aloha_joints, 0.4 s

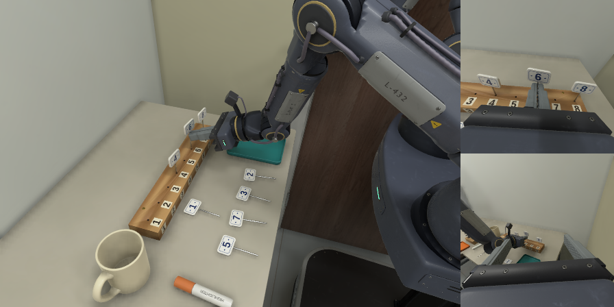R joints 30 13 -18 136 93 70 16, 409 -266 281, 82 55 -15, 55 -83 1, 110. L joints -27 74 -4 93 40 -58 152, 630 -7 81, 92 6 -39, 7 -100 0, 2. Torso joints 540. Camera 349 544 553, 23 -72 -66, -94 -34 3
[-0.463, 1.294, -0.064, 1.619, 0.705, -1.005, 2.659, 0.01, 0.525, 0.223, -0.314, 2.366, 1.615, 1.230, 0.282, 1.00, 0.540]

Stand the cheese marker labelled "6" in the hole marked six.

[-0.461, 1.322, -0.066, 1.617, 0.678, -1.047, 2.693, 0.00, 0.525, 0.223, -0.314, 2.366, 1.615, 1.230, 0.282, 1.00, 0.540]
